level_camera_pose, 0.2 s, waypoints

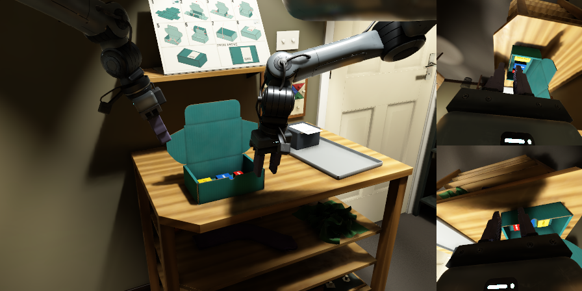R 118 394 804, -8 97 23, -94 0 -35, 37. L -147 275 767, 34 93 13, -35 0 94, 22. Base. Camera 1308, -1 37 93, 100 3 0
R530598451492597523406500465037 L463569442534593513465500594022 B500500500

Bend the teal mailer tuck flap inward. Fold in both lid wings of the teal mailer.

R529593457481595523414495448040 L462569449534593513464500593040
